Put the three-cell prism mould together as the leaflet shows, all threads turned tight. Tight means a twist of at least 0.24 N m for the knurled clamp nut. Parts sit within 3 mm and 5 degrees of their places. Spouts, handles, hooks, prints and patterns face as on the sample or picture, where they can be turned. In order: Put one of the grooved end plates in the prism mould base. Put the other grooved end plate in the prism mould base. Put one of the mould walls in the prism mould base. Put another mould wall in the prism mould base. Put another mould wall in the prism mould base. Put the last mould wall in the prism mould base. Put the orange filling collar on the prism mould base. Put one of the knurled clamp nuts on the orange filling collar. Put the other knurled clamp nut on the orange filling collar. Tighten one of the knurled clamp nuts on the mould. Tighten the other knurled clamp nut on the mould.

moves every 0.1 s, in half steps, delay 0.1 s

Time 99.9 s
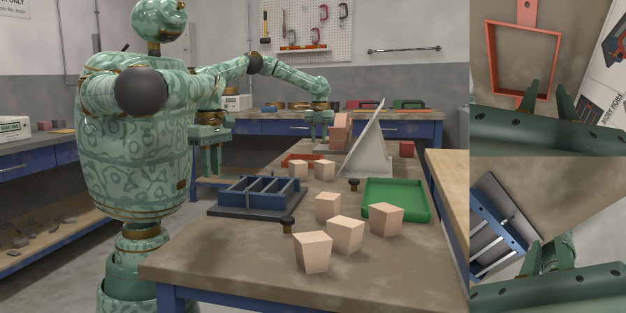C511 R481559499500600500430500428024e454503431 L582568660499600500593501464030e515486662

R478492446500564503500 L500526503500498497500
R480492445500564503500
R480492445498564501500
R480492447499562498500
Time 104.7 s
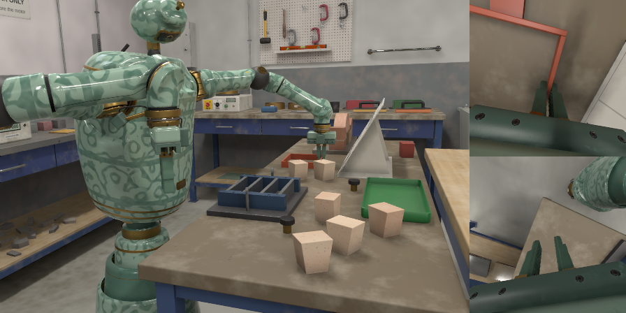C511 R463553447500600500471500596024e394507424 L584589660500600500594500467006e520501660

Le516478472
Le516482472
Le515482471
L500496500
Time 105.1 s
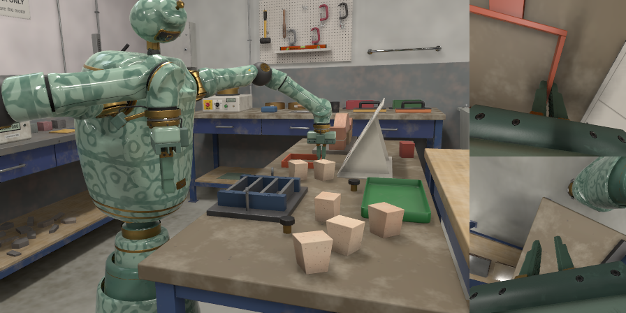C511 R463553446500600500471500596024e394506424 L584589660500600499594500467006e522496655

L500476500
L500446500e487470513
L496410498e472462526
L490384497502502506500e464460532
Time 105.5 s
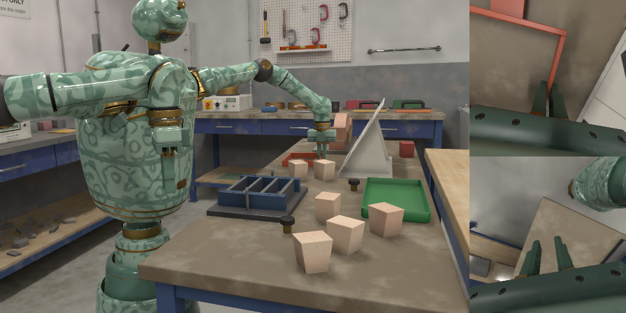C511 R464553447500600500471500596024e394507424 L585585660501600499594498467007e522492655

L476382496502512506500e453464544
L454400493501526504500e443470554
L426436489501542504500e428480563
L404468483501552504500e421502568
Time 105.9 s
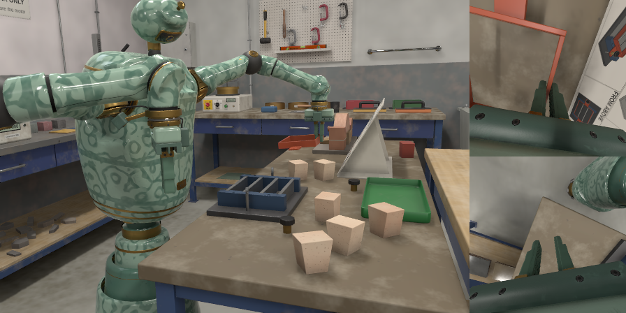C511 R464553447500600500471500596024e394507424 L580564659501600500591499458008e511485666

L404488480501552504500e431524561
L419492479501546504500e441532548
L427492481502542506500e450530536
L424492473504548505500e458516525
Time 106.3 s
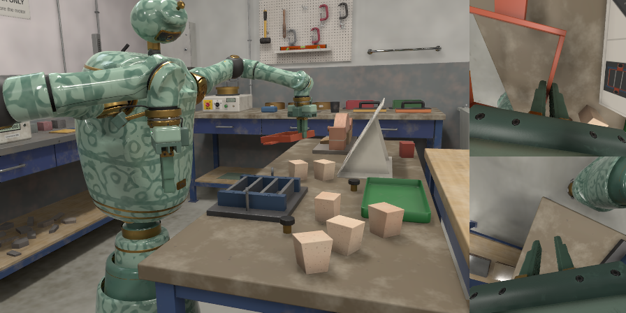C511 R464553447500600500471500596024e394506424 L560561655502600499567498426008e492492682

L421490463505556504500e461478512
L418490452505560504500
L418490439505562504500
L428490427505562504500
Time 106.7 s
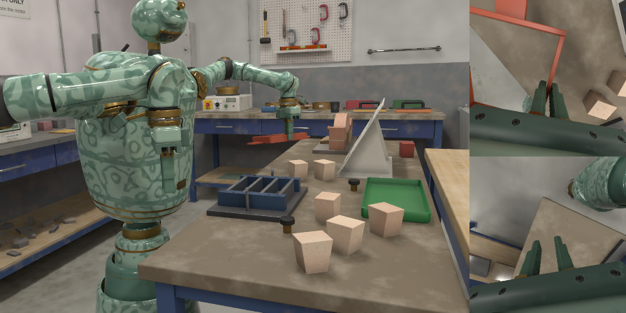C511 R464553447500600500471500596024e394507424 L546561647501600499537498407008e485489684

L440490415505562504500
L452492418504556502500e530556500
L463494432503546500500e533598500
L469494443503538500500e535650493
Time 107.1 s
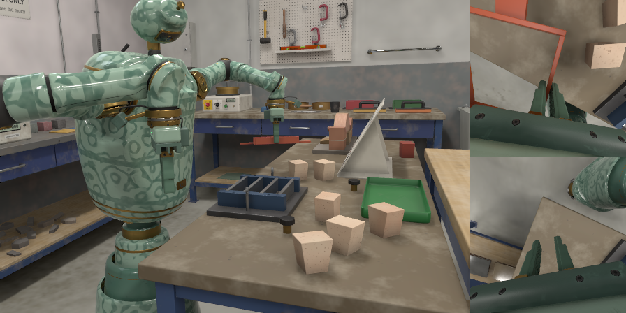C511 R464553447500600500471500596024e394507424 L534561630499600499493499400008e487493684

L470494442504538499500e545656473
L469492423505550496500
L462492405504560495500
L459492398502564496500
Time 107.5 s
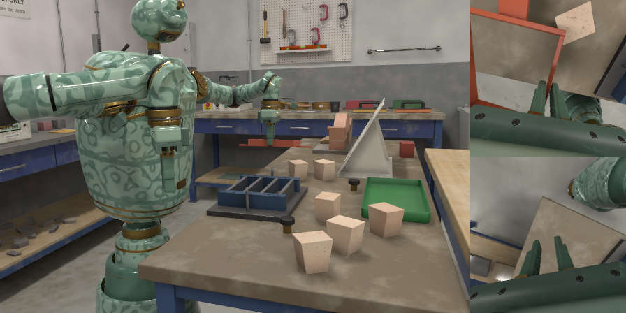C511 R464553447500600500471500596024e394506424 L527561616499600499463499407009e496522679

L456492400503562498500e586522421
L457494402503560498500e586500416
L457494402502560496500e582486409
L456492400502562496500e579480399
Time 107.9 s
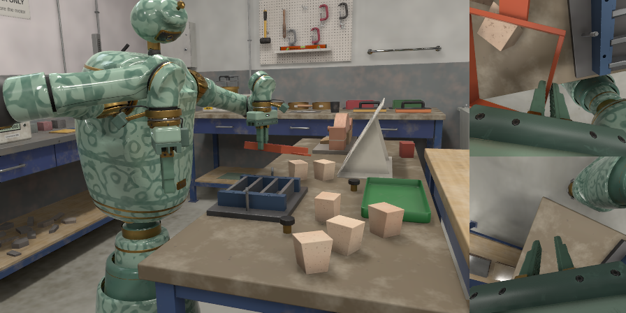C511 R464553447500600500471500596024e394507424 L518561594499600499425499434009e514530662

L456492403502560496500e570480388
L456492403502560496500e561480380
L457492402502560496500e549484374
L459492401501560494500e536482374
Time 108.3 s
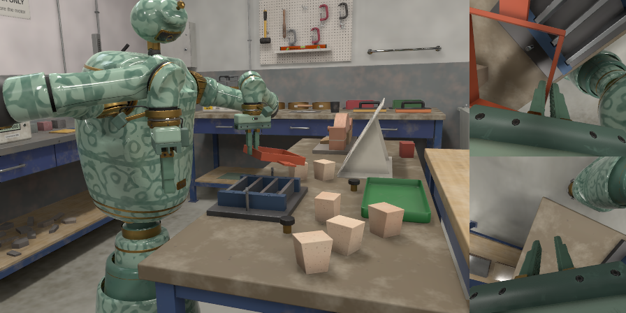C511 R464553447500600500471500596024e394507424 L509561573498600500403498475009e528528639

L459494401499558496500e522490375
L458496403499556496500e511488380
L464504417499550496500e500498399
L477518447498530494500e492518441
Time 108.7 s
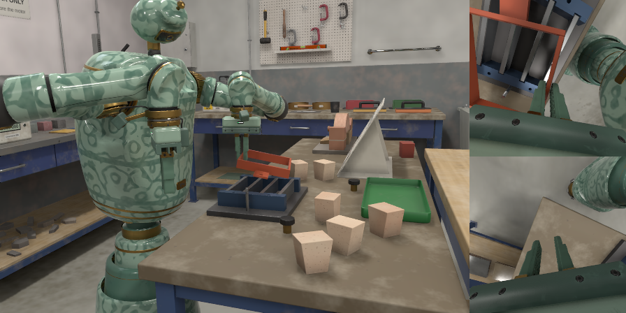C511 R464553446500600500471500596024e395507424 L500562552498600501402498520009e533527612

L489528476496512495500e489530479
L498516494e495518496
Le500504500
hold
